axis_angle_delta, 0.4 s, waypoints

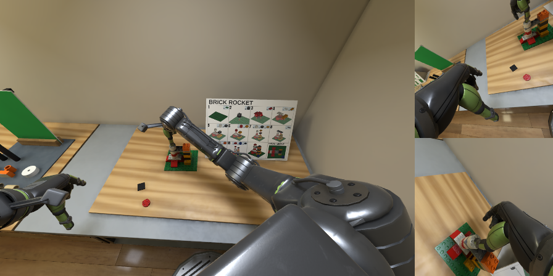R 605 -150 141, 0 2 -100, 99 -17 0, 31, tips 15 15 125, 15 79 125, 7 43 74, -10 40 66, -21 39 60. L 415 178 242, -1 0 -100, -96 27 0, 71, tips 15 12 123, 16 -105 124, 6 -44 74, -10 -40 66, -22 -39 60. Base. Head -31 46. Camera 89 -40 662, 60 -36 -72, -52 -86 0

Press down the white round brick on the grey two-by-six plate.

right position: 0.1 -0.1 0.8; rotation: -0.95 -0.28 -0.16 0.7; gripper: 3.5; thumb: 0.0 -0.3 0.1; index: 0.0 0.0 0.0; middle: 0.0 0.0 -0.1; ring: 0.0 0.0 0.0; little: 0.0 0.0 0.0
left position: 0.1 -0.1 0.2; rotation: 0.94 0.33 0.02 0.1; gripper: 6.1; thumb: 0.0 -1.1 0.2; index: 0.0 0.8 0.2; middle: 0.0 0.0 0.0; ring: 0.0 0.0 0.0; little: 0.1 0.0 -0.1
head: 0.1 0.0
